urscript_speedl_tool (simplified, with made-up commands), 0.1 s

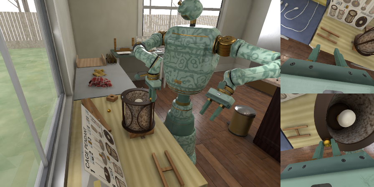R 74 426 786, 0 100 0, -33 0 94, 25. L 317 414 609, -55 78 -30, -48 0 88, 47. Base. Camera 698, 1 45 89, 100 -2 0

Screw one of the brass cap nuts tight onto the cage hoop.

right: speedl(in_tool([0.004, -0.002, 0.000, 0.01, 0.00, 2.02]), a=5)
right: rq_move(255)
left: speedl(in_tool([0.000, 0.000, 0.000, 0.00, 0.00, 0.00]), a=5)
left: rq_move(147)
set_base([0.000, 0.000, 0.00])
